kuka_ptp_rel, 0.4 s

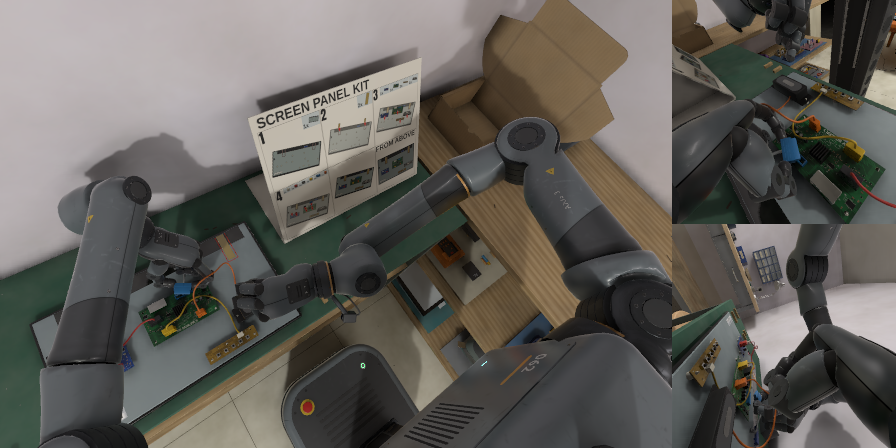R joints 78 43 -105 111 -63 -29 110, 425 167 114, 56 54 -63, -14 81 56, 0, tips 35 44 85, 22 35 118, 6 44 75, -13 40 67. L joints 53 50 -50 73 106 -102 -71, 527 245 35, -32 21 -92, 36 93 9, 14, tips 16 -26 107, 26 -67 109, 6 -45 64, -14 -42 57. Torso joints 612. Base. Camera 280 196 733, 27 -38 -89, -54 -82 18

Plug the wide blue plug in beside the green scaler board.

R: PTP_REL {A1 -0.08, A2 0.08, A3 0.06, A4 -0.07, A5 -0.25, A6 0.10, A7 0.23}
R: SET_thumb({thumb_x 0.2, thumb_y -1.3, thumb_z -0.3})
R: SET_index({index_x -0.1, index_y 1.2, index_z 0.3})
L: PTP_REL {A1 -8.65, A2 10.05, A3 5.93, A4 17.09, A5 -2.19, A6 14.62, A7 2.25}
L: GRIP(0.0)
